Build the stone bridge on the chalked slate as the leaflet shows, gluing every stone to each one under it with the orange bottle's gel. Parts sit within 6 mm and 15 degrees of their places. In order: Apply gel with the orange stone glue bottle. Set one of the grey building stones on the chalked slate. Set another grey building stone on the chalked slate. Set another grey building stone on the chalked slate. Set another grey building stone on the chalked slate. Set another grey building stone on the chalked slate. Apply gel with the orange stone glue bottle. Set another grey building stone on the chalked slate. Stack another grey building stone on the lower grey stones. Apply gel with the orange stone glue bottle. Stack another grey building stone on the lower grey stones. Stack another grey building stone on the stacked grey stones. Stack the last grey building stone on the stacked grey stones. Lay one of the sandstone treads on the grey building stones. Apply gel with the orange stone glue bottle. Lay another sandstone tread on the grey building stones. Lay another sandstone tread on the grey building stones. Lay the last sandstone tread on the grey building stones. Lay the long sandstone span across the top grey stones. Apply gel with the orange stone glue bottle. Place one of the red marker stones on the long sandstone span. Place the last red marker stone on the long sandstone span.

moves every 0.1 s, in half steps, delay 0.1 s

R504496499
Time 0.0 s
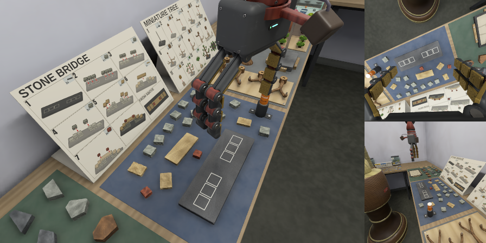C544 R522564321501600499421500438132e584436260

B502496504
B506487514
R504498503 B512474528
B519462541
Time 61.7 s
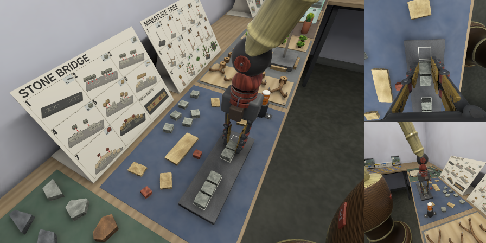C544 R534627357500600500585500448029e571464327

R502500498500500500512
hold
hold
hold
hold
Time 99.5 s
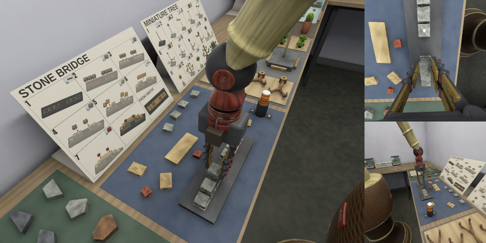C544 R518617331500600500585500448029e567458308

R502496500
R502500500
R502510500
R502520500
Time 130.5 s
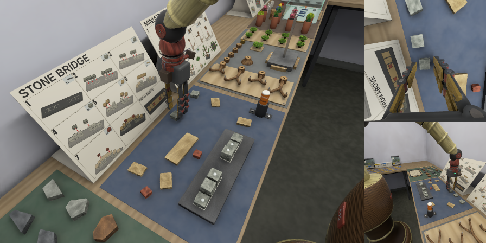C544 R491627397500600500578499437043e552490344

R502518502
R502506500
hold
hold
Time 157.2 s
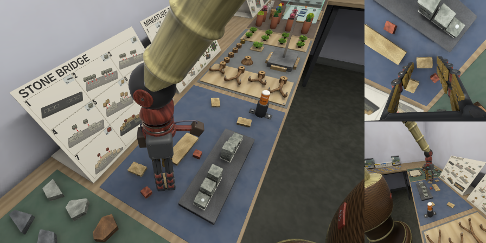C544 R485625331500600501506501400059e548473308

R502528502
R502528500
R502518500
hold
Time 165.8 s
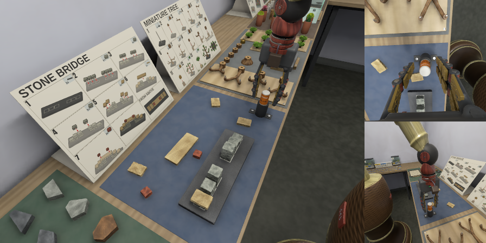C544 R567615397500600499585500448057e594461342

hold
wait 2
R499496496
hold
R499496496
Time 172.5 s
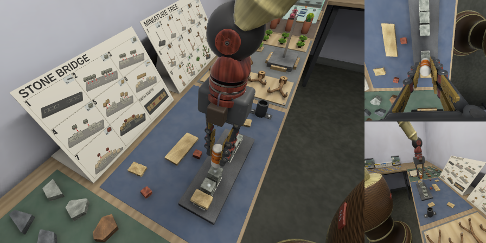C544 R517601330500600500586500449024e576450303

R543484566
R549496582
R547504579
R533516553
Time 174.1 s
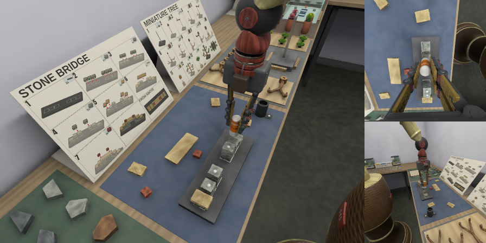C544 R533606357500600499586500449024e582451317

R504500499
R506484503
R510474512
R519478530
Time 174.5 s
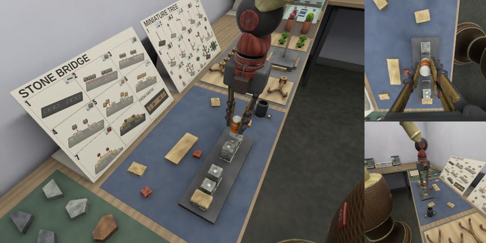C544 R534605357500600500586500449024e582452317

R527494543
R522516536
R511532518
R506534503502500498500
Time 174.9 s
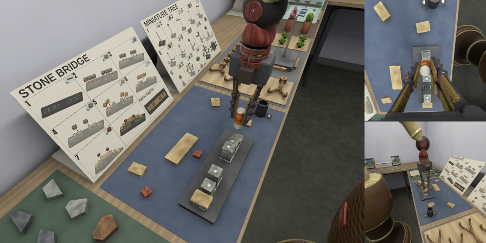C544 R538606364499600499586500449024e584452320

R502524498
R500510498
R502498498
R502482498
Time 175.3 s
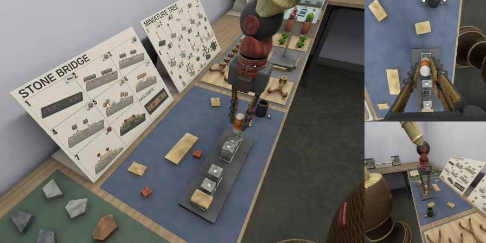C544 R538611365500600500586500449024e581455323

R502470498
R500474498
hold
hold
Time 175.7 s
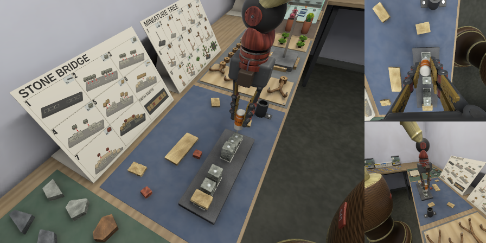C544 R538607364500600500586500449024e583453321

R502498500
R506494503
R514488513
R528480527
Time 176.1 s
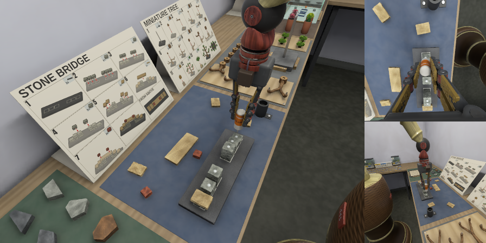C544 R538607365500600500586500449024e583453321

R544470548
R560462565
R566458574
R568456575
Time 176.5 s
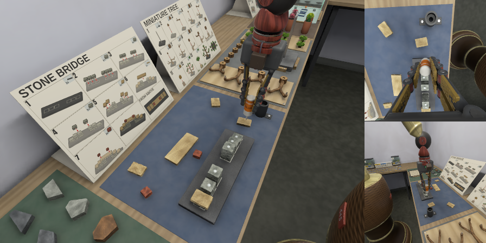C544 R548601376499600499586500449024e589451323

R566456574
R564460574
R560486565
R549520555
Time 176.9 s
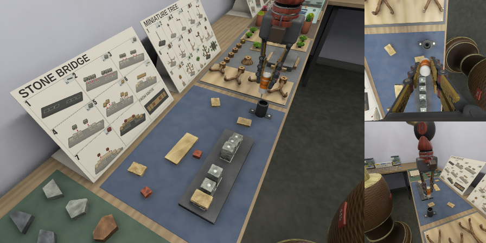C544 R563593393499600499586500449024e599449329

R529556531
R510576512
R501568496
R499546494
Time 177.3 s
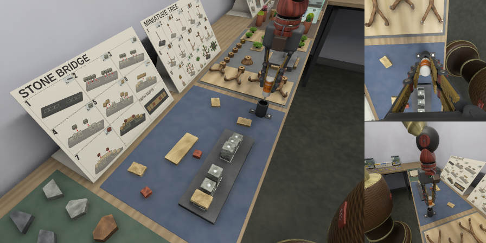C544 R567607397500600499586499449024e596456338

R501518496
hold
R500496498
R499498496500502500500
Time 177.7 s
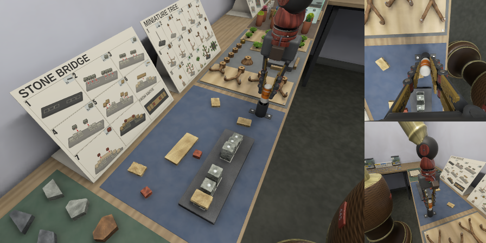C544 R567610397500600500586500449024e596457339

R498498498
hold
hold
hold
R501496494
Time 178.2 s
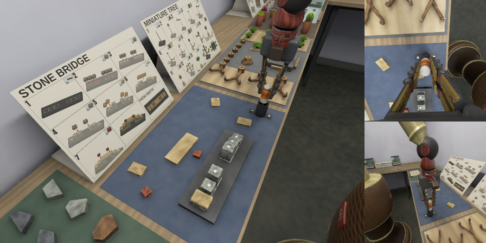C544 R566610397500600500585500448024e595458339

R501494494
hold
hold
hold
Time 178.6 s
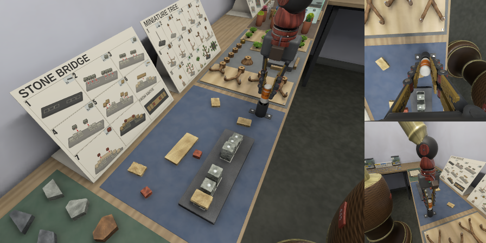C544 R566610397500600500585500448024e596457339

R500498498
R501500496
R501502496
R501506496
R500508498
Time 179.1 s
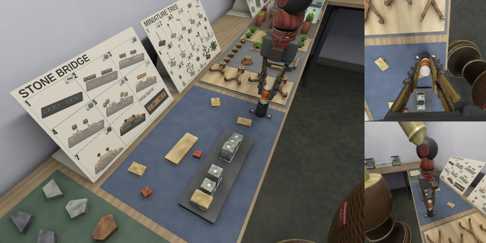C544 R566611397500600500585500448024e595458339

R500508498
R500506498
R500508498
R500508498
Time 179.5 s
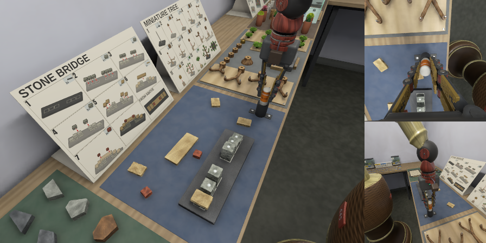C544 R566613397500600500585500448024e595459340

R502508498
R503508496
hold
hold
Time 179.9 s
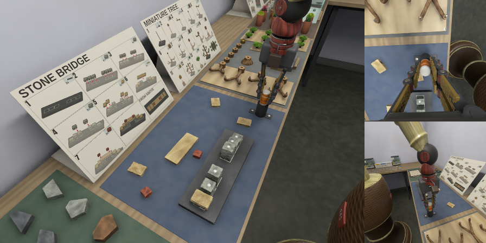C544 R567615397500600500585500448024e594461341

hold
hold
R500498498500500500534
hold
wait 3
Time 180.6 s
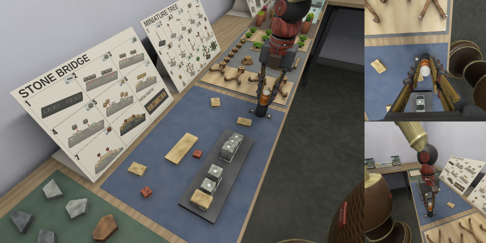C544 R566616397500600500585500448025e594461342

hold
hold
hold
hold
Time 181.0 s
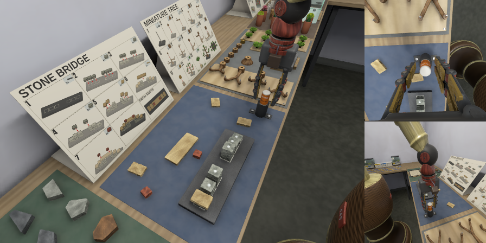C544 R566616397500600500585500448057e594461342

hold
R500486498
R500470498
R490450490502498500500
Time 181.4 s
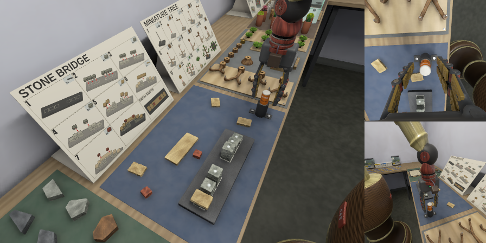C544 R566614397500600500585500448059e594460341

R474436477500494500500
R449440465500492500500
R431466451500488500500
R431510451500486500500
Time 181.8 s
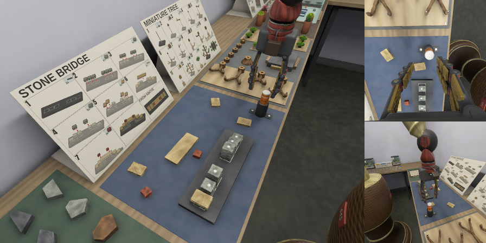C544 R559603392500600500587500452059e594454334

R449552465498486500500
R473578481498488502500
R493586493500490502500
R500574498502492502500
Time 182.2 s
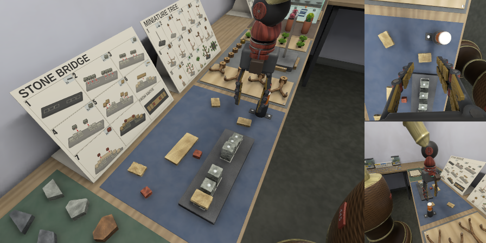C544 R549615386500600500592499460059e586459335

R505552497
R502528498
hold
R500500498
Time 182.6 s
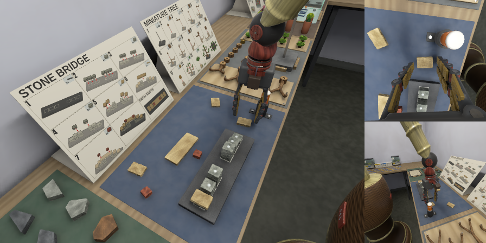C544 R550625386500600500593500463059e583466340

hold
hold
R500514498
R500528498
R501530496
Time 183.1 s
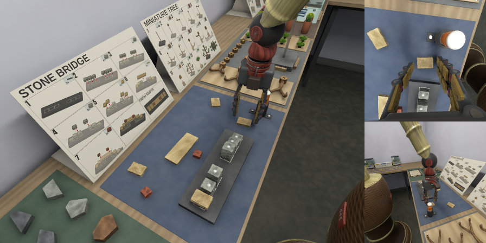C544 R550626386500600500593501463059e582467340

R500518498
hold
R500498498
hold
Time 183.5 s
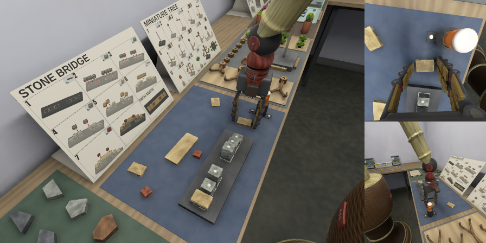C544 R550631386500600500593500463059e580470343

hold
hold
hold
R502496498500500500480
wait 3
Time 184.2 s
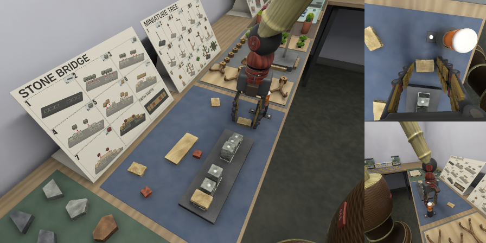C544 R550631386500600500593500463059e581470343

hold
hold
hold
hold
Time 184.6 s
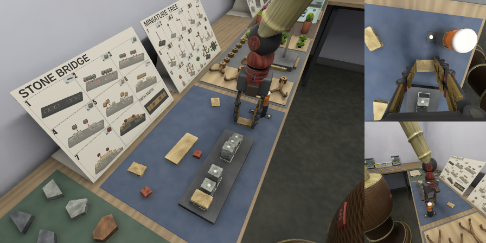C544 R550631386500600500593500463045e581470343

hold
hold
R499488496
R495472491500502500500
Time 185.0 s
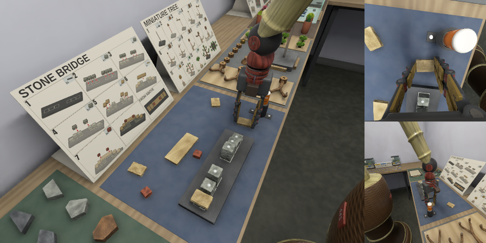C544 R550630386500600500593500463045e581470342

R488452476
R478436453500504500500
R467432435500506500500
R458440424498506500500
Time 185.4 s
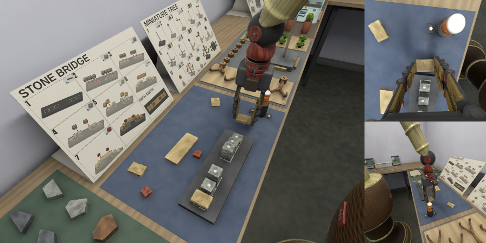C544 R546621380500600501592501460045e582464336

R454452417498506500500
R452460414498506500500
R451472410498504502500
R451484408498504502500
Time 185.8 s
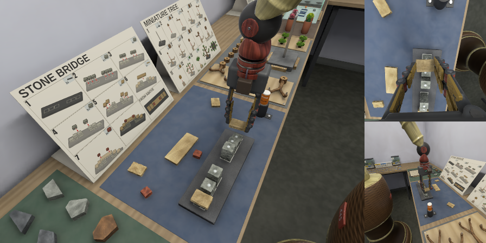C544 R536611363500600501590500456045e580456323

R449494408498506502500
R449496408498506502500
R447498408498506502500
R449498408498506502500
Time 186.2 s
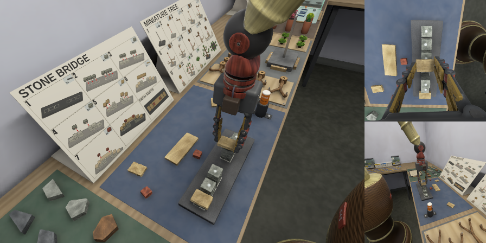C544 R525610344500600501588500453045e576454313

R451502410
R454504417498504502500
R463508433498504502500
R475512455498504502500
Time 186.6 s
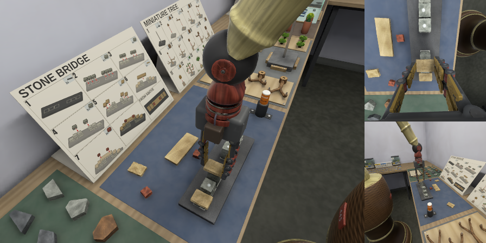C544 R514612324500600501586500449045e569455303

R488512478
hold
hold
hold
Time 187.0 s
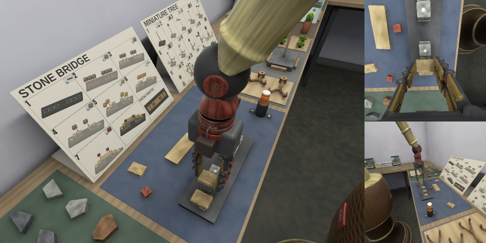C544 R512613322500600500586500449045e567456302

R502496498
R502504498
R502516500
R502524502
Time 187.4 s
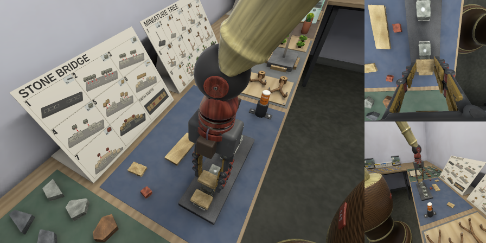C544 R512614321500600500586500449045e567456302

R502524502
R504518501
R504510501
R502504500
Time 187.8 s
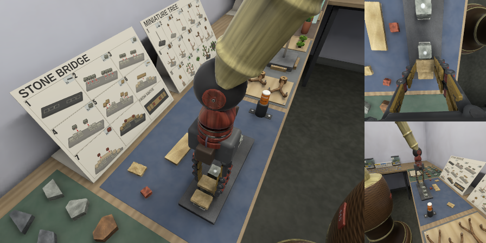C544 R512620322500600500586500449045e563460303

hold
hold
R502496500
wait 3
R502498500500500500514
hold
hold
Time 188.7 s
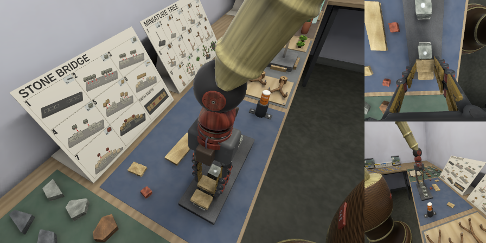C544 R512620322500600500586500449045e563460303

hold
hold
R504496501
hold
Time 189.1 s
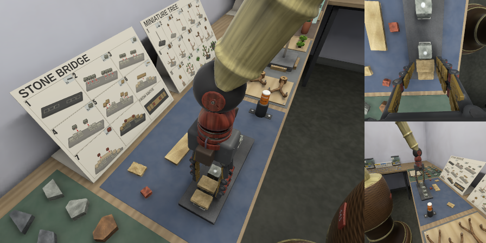C544 R512620322500600500586500449059e563460303

hold
R502490500
R502472500
R493456505
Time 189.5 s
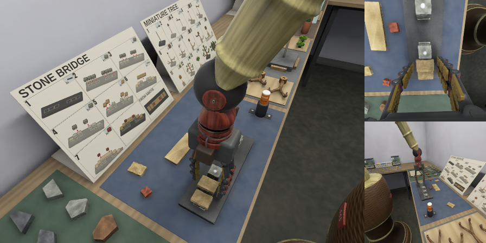C544 R512619322500600500586500449059e563460303

R469446513500498500500
R443458525500496500500
R417486534500494500500
R408516539498494500500
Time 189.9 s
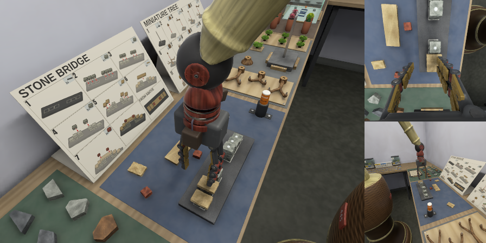C544 R501611326500600500587500451059e562459304

R404528540500494500500
R406530538
R408528537502494502500
R410528537
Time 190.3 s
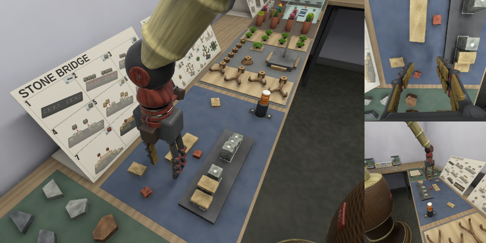C544 R483617333501600500588499453059e552468308

R415528536500494502500
R425528532
R448522521502496502500
R472514511
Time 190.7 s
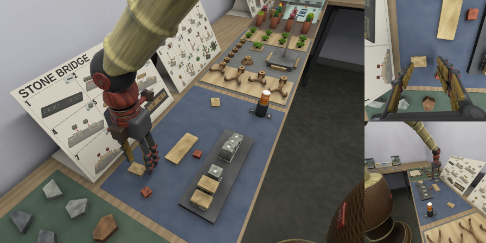C544 R466623341502600499590498457059e540482313

R491502505
hold
R504498501500500502500
hold
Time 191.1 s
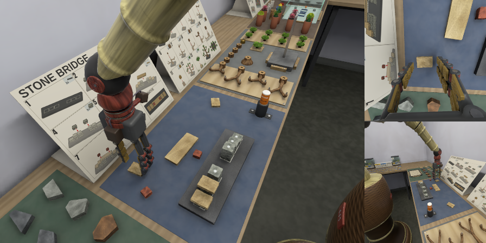C544 R463625341501600500590500457059e538485313

R502498500
hold
hold
R504496501
R504496503
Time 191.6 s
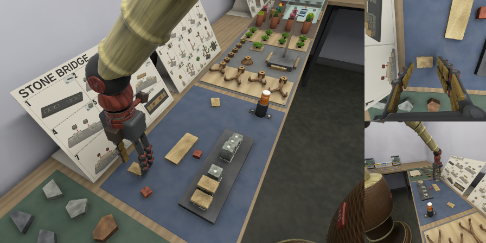C544 R463625341500600500590500457059e538485313

R504496503
hold
hold
R502512500
R502526500
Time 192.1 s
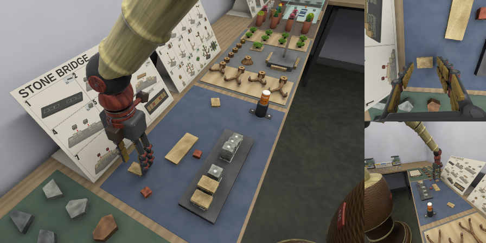C544 R463625342500600500590500457059e538485314

R502530500
R500518502
hold
hold
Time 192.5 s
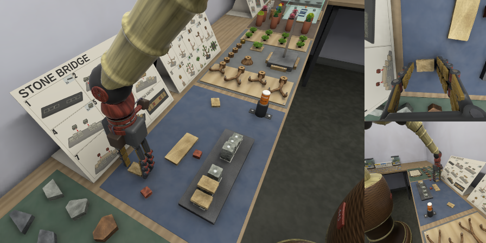C544 R463631342500600500590500457059e536489314

hold
hold
R502498500500498500480
hold
